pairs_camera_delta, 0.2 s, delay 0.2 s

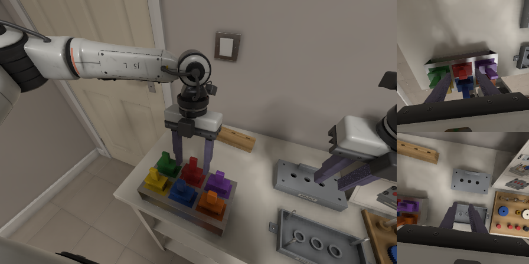R 286 104 347, 8 59 81, 92 27 -29, 34. L -17 92 454, -3 84 54, 92 23 -31, 72. Base. Camera 501, 0 -73 -69

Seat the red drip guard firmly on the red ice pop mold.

R: rotation rx=-0.1 ry=+0.0 rz=+0.0 | L: position x=+0 y=+16 z=+15 | base forward=+0 left=+0 turn_left=+0.0
